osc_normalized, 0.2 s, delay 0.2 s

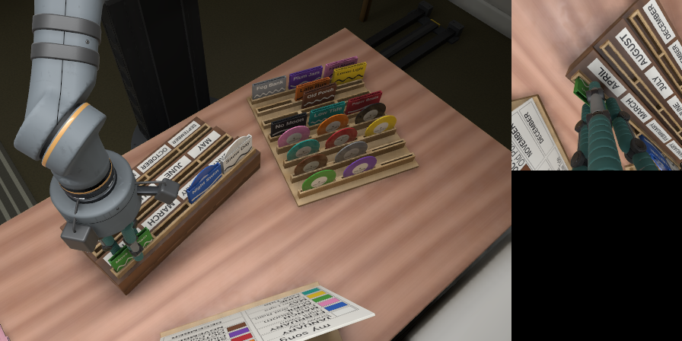R 575 -401 100, 0 0 -100, -98 -19 0, 26. Base. Camera 922 -416 764, -43 33 -84, 61 79 0

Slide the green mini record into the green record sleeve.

[0.006, -0.002, 0.069, 0.000, 0.000, 0.000, 0.60, 0.000, 0.000, 0.000]
